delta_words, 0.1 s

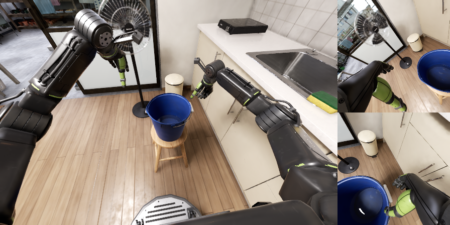R 157 481 568, -49 87 -8, 59 39 70, 66, tips 15 9 125, 21 89 126, 4 90 125, -12 91 122, -28 93 108. L -186 288 466, 0 100 0, 15 0 -99, 96, tips 15 12 123, 21 -106 124, 4 -106 125, -13 -107 122, -28 -104 102. Camera 1275, 0 74 67, 100 0 0

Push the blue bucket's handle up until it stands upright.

R left 6 down 29 away 8 tipnear 3 cw 4 tipright 2 open 6t500495500i500501500m500501500r500500500l500500500 L right 0 tipaway 0
